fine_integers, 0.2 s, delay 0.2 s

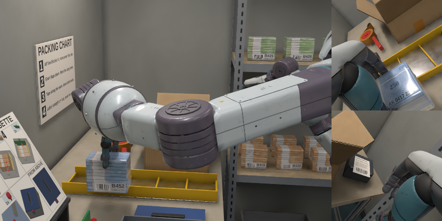R 440 -552 208, 20 -13 -97, 85 -47 24, 40, tips 21 28 153, 30 88 155, 6 88 154. L 744 186 172, 0 0 -100, -28 96 0, 72, tips 22 -11 154, 30 -103 155, 6 -104 155. Base. Camera 107 1297 660, 36 -90 -25, -93 -37 1
43977,-55151,20752,25191,14834,1652,4011,2138,2794,15325,2967,8845,15489,592,8846,15448,74381,18643,17206,-4505,31087,23,7212,2166,-1115,15370,2989,-10346,15466,564,-10389,15455,0,0,0

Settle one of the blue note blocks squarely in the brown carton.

43871,-55186,20634,25202,14843,1648,3999,2139,2805,15324,2969,8765,15500,592,8846,15452,73960,15244,27178,-4501,31115,36,5717,2260,-3762,15063,2964,-8644,15276,572,-9284,15252,-13,-6,-1
